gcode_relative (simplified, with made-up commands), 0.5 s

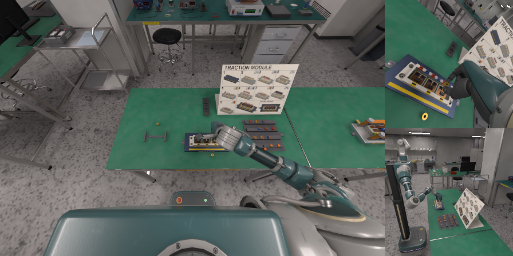R 420 -112 81, 0 1 -100, 100 1 0, 2, tips 15 35 125, 16 60 126, 7 44 69, -10 41 61, -22 40 55. Base. Head 0 60. Camera 119 -4 689, 50 0 -87, 0 -100 0

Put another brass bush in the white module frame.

G91 G1 X-20.7 Y-51.2 Z-28.0 A0.0 B0.0 C0.0 S0.0
